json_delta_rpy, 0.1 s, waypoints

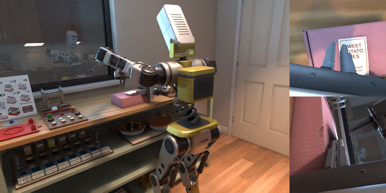R 476 62 94, 58 81 -3, 2 3 100, 0. L 570 147 139, 33 -8 -94, -24 -97 0, 12. Base. Camera -798 723 453, 84 -47 -27, -50 -86 -4

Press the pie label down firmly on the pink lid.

{"right": {"position": {"x": 0.1, "y": -0.1, "z": 0.0}}, "left": {"position": {"x": 6.2, "y": -20.6, "z": -10.8}, "rotation": {"roll": -0.2, "pitch": -1.3, "yaw": 2.7}}, "base": {"forward": -0.3, "left": 0.0, "turn_left": 0.0}}
